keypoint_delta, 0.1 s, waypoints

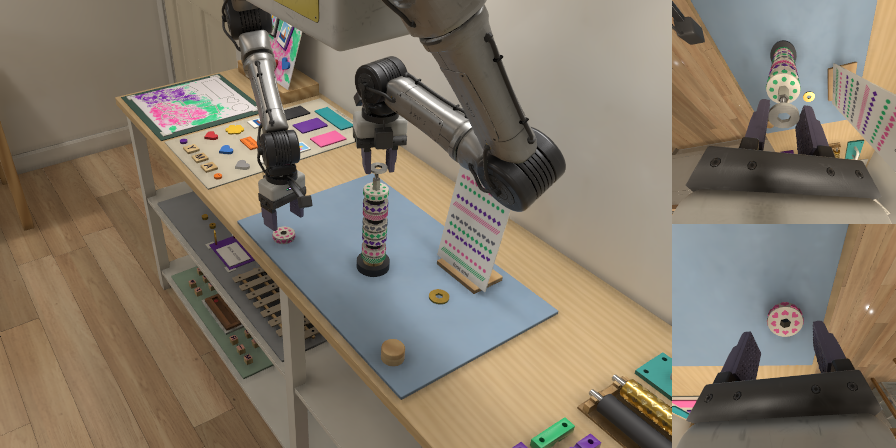R -119 867 1245, 0 100 0, -73 0 -69, 66. L 81 666 1135, 0 100 0, 99 0 14, 35. Camera 1737, 0 58 81, 100 0 0

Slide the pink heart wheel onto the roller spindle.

R498502500500500501500500501 L498500504495500500504500501
